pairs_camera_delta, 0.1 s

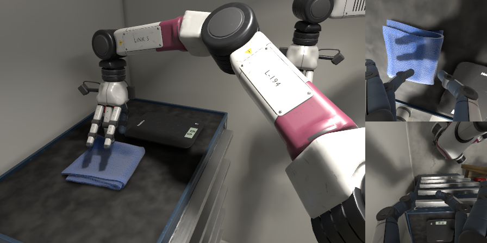R 308 -71 771, 0 88 48, -32 46 -83, 40, tips 0 -30 145, 23 102 129, 0 28 146, -23 102 129. L -179 31 754, -3 94 34, 21 -33 92, 49, tips 0 34 145, 23 -101 130, 0 -33 147, -23 -103 129. Camera 1425, 0 -88 -48

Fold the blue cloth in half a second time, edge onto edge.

R: position x=+0 y=+0 z=+0 grip=+1 thumb thumb_x=+0 thumb_y=+0 thumb_z=+0 index index_x=+0 index_y=+0 index_z=+0 middle middle_x=+0 middle_y=+1 middle_z=+0 ring ring_x=+0 ring_y=+0 ring_z=+0 | L: position x=-3 y=+12 z=-19 rotation rx=+3.9 ry=+1.4 rz=-0.5 grip=-2 thumb thumb_x=+0 thumb_y=-2 thumb_z=+0 index index_x=+0 index_y=-2 index_z=-1 middle middle_x=+0 middle_y=+2 middle_z=+0 ring ring_x=+0 ring_y=+0 ring_z=+1
